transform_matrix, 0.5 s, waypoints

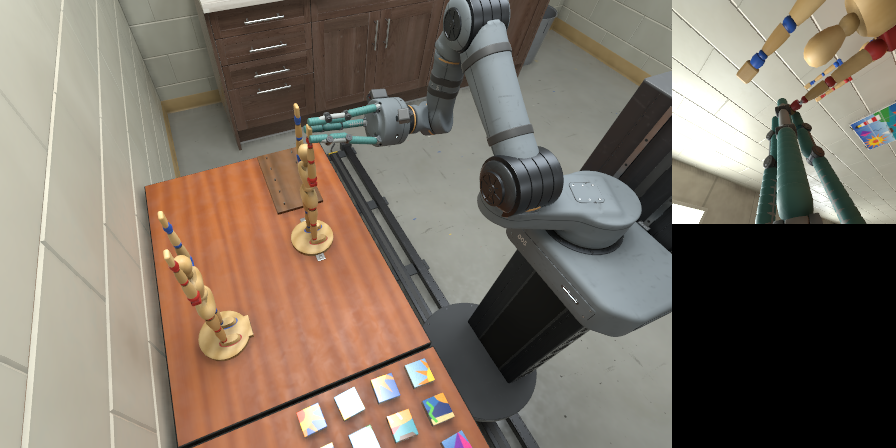R 477 -350 427, 99 -2 16, 16 1 -99, 22. Base. Camera 672 236 920, -23 -56 -79, -92 38 0
matrix: -0.020 0.159 0.987 0.477 -1.000 0.009 -0.022 -0.350 -0.012 -0.987 0.159 0.427; gripper: 0.022
base: 0.000 0.000 0.000

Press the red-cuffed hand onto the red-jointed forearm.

matrix: -0.020 0.154 0.988 0.477 -1.000 0.014 -0.022 -0.350 -0.017 -0.988 0.153 0.417; gripper: 0.000
